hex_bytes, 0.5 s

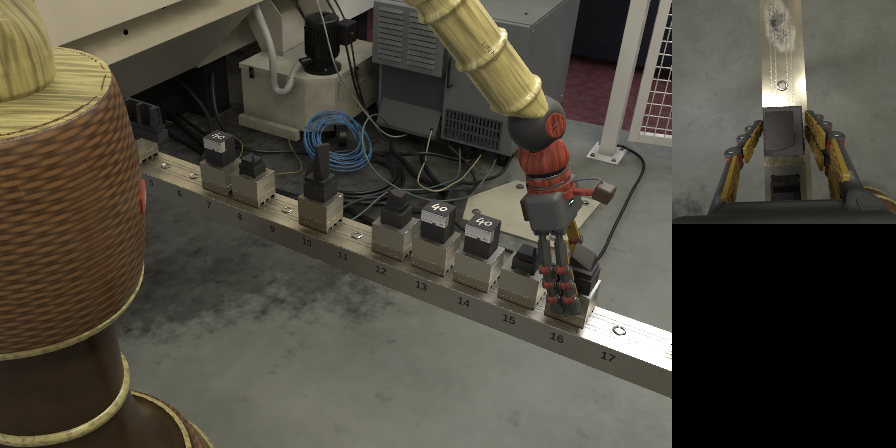R 371 730 936, 30 93 -20, -55 0 -83, 68. Base. Camera 1378, 0 55 84, 100 0 0

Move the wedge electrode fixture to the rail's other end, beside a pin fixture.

8E37FB5BA8127EE8072B5800800800
